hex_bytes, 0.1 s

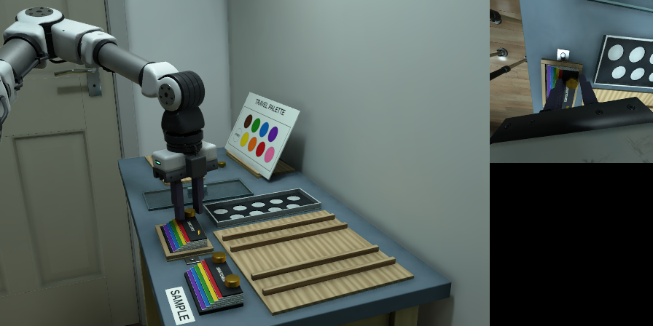R -114 362 822, 0 100 0, 77 0 64, 30. Base. Camera 407, -1 31 95, 100 2 0

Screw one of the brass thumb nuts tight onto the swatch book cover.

800800800800800800DEF800800800
